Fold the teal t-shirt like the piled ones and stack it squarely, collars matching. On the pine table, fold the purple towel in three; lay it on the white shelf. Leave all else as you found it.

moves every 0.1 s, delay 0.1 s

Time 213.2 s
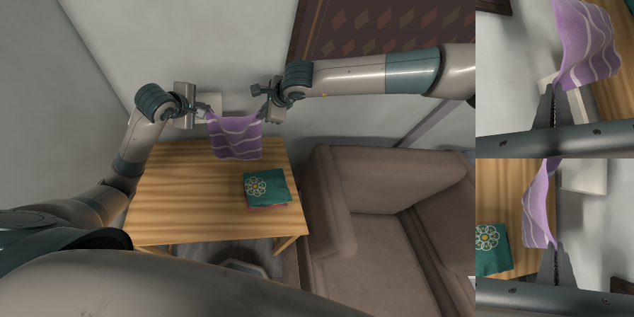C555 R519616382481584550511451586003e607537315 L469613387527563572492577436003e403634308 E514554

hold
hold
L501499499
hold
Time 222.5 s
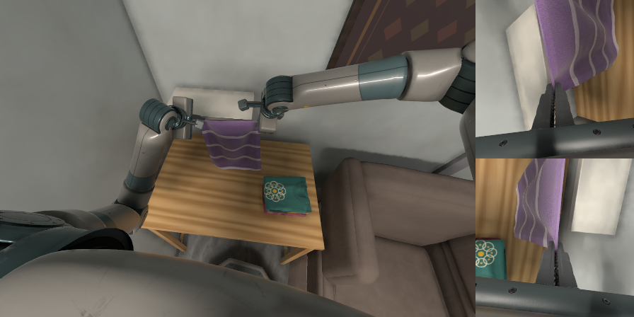C555 R518627380492586551510450586003e600542319 L462627386522569569492572431003e411644296 E514554

R501504505 L501500505499500500500
R501509510 L502500511
R501513513e492507504 L503501513
R500513512e492508504 L502503512
R500513509 L502504508
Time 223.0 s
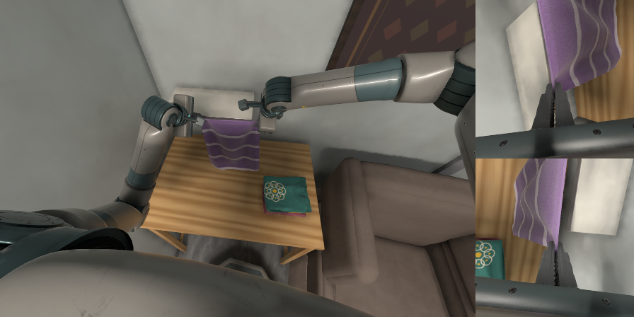C555 R518630383492586551510450586003e598544320 L463628390522569569492571430003e412644298 E514554

R499513505 L501504505500500500500
R500513502 L501505502499500500500e498499502
R500512500 L501506500
R500512497499500500500 L501507496
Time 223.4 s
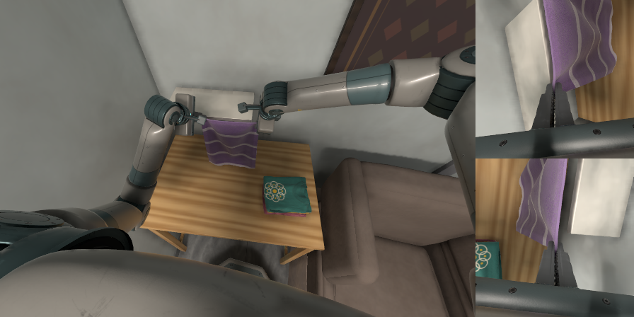C555 R518635385492586551510450586003e597548320 L463630392522570568492571430003e412643298 E514554

R500512493 L500508492499500500500
R499512488498500500500 L499510486
R499512483 L499511481
R499512479498500500500 L498513477499500500500
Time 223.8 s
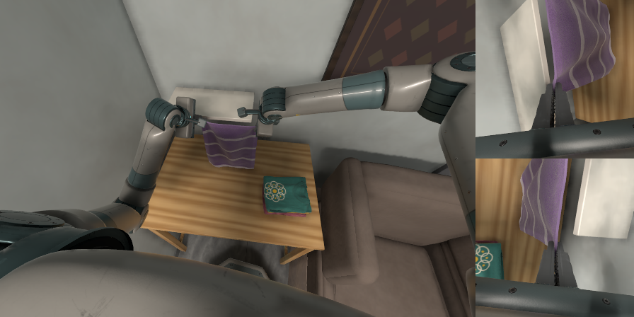C555 R518640383492587549510451587003e597550320 L463633389522571567492570429003e411645294 E514554

R498514477 L498515475
R498516475498500501500 L497516474498500500500
R498517474497500501500 L497517472498500501500
R498518473497500500500e502512499 L497519470497500501500
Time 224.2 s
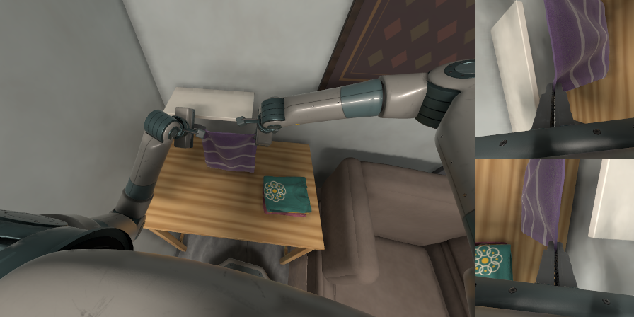C555 R517645376492587548511453588003e598554320 L462638382522572566492569428003e409648286 E514554

R497520471497500500500e499512500 L497520468497500501500
R497522469497500500500e499512500 L497522466497500500500
R496522467497500500500e500516499 L497522465497500500500e490506466
R497522467497499500500e500518499 L497523464497500500500e490505464
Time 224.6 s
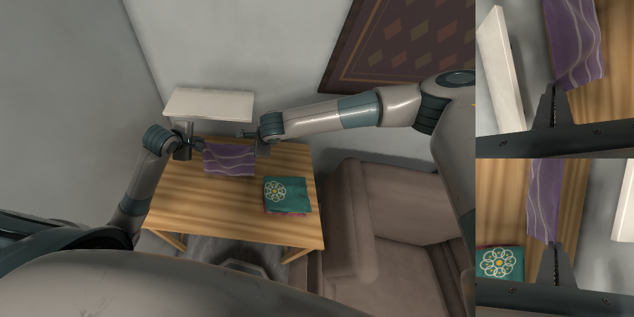C555 R516652367491589545511456589003e598559320 L461646371522574564491567426003e406651274 E514554

R497524467496499500500e500520498 L496524465496500501500e491504463
R497524468496500501500e500520498 L497525465496500501500e492503463
R497525468496500501500e499521498 L497526466496500501500e493502462
R497526468497500501500e499521498 L497527466496500500500e492502462
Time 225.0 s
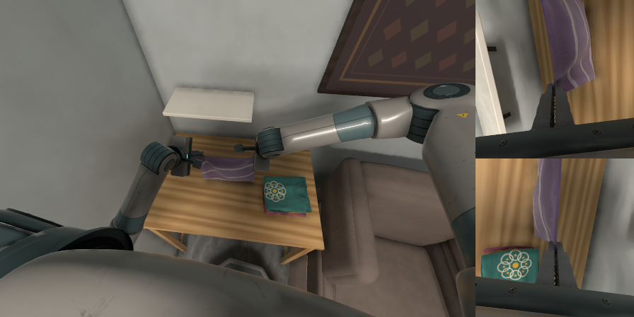C555 R515660357491591541511460591003e598566319 L459654360521576561491564423003e403652261 E514554

R497527468497500500500e498523497 L497527467496500500500e493501462
R497528468496500500500e497524497 L496528466496500500500e493499460
R496528468496500500500e497524496 L497529467497500501500e494497460
R497528468496500501500e497524496 L497529466497500501500e494496460
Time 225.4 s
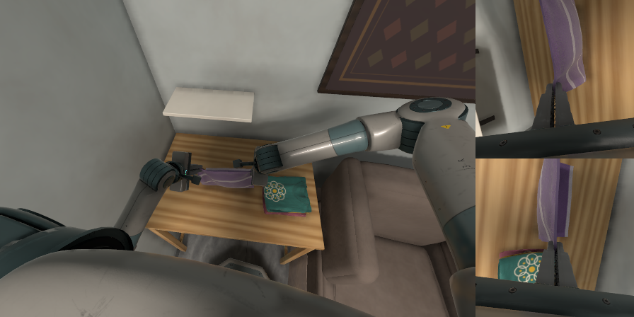C555 R513669346491592538511463592003e597573318 L458664349521579558491560421003e401652248 E514554

R497529468496500501500 L497529467496500501500
R497528469496500501500 L497529467496500500500
R497528469496499500500 L497529467496500500500
R497527468496499500500 L496529467496500501500
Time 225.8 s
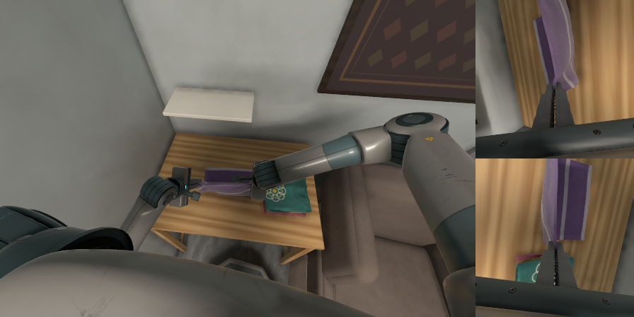C555 R512679336490594534512468594003e596582317 L457674339521581554491557418003e399650234 E514554

R496527468496500500500 L496529466496500501500
R496527468496500501500 L497528466496500501500e495490468
R496528468496500501500 L497528466496500500500
R497527469496500501500 L497528467495500500500
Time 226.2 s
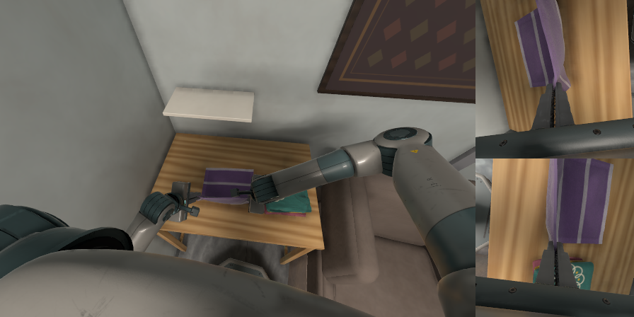C555 R511688326490595529511472595003e595591314 L456684328520584551490553416003e398646223 E514554

R497526470496500501500e495522492 L496528468495500501500
R497524471e495520493 L497526470495500501500
R497522473497500500500 L497525471496500501500
R498520474497500500500 L498523473496500500500
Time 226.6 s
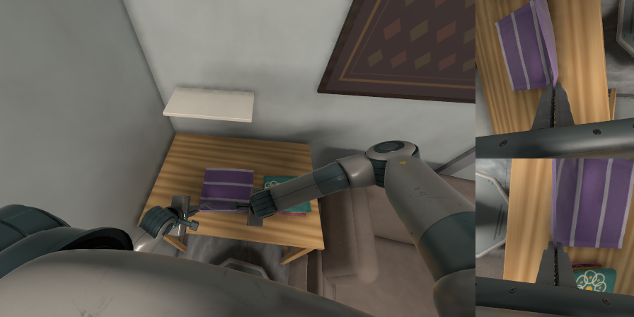C555 R510696318489596526512475596003e594597312 L455692319520586546490549413003e397644216 E514554

R498518477 L498520475
R498517478498500500500 L498519477498500500500
R498516480 L498517478498500501500e498491484
R499514481 L498516480498500501500
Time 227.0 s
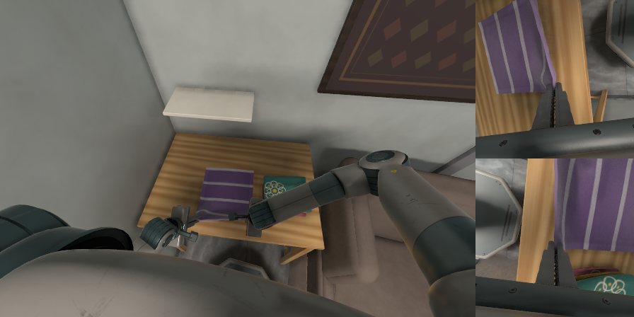C554 R509704309489597523512478597003e592605309 L454700310520588543490546412003e397640207 E514554

R499512484499500501500 L498514482
R499508488 L499510487498500500500
hold
hold
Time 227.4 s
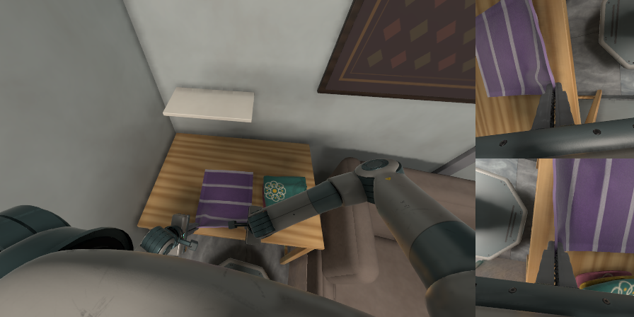C554 R508708305488597523512479597003e592608307 L453705305519589541490544411003e397638205 E514554

L500500498500500500500
L500499499
hold
R500496501499500500500 L500496502498500500500
R500491505498500500500 L501490507494500501500
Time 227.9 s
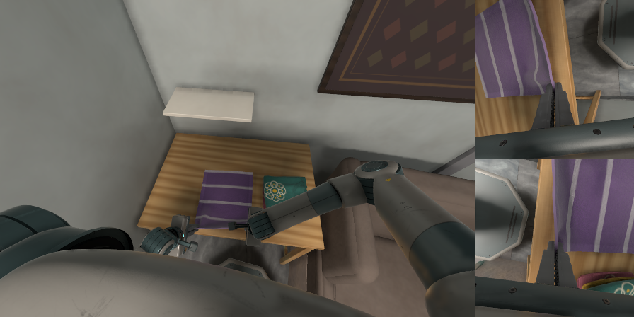C554 R508708304488597522512479597003e592608307 L453705305519589541490543411003e397638205 E514554

R499486508497500500500 L501485512491500501500
R499484511496500500500 L502483515489500501500
R500485512496500501500 L502485515488500501500
R500486511496500501500e502480511 L502487514488500502500
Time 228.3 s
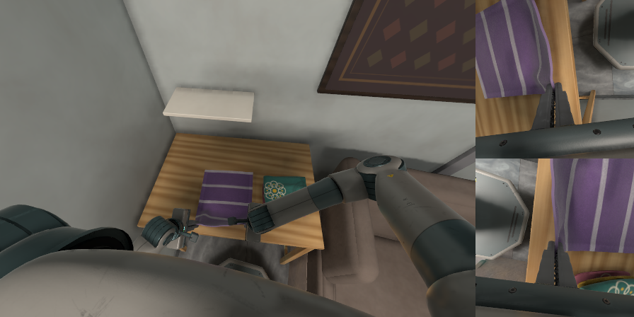C554 R508704307488597519512482598003e592603309 L454701309518593532489534407003e397644217 E514554

R501489511495500501500e501479511 L502488514488500502500
R501490512493500501500e500479511 L502490515488500502500
R502492513491500501500e501480509 L502492516487500502500
R502493513490500501500 L502494517487500502500
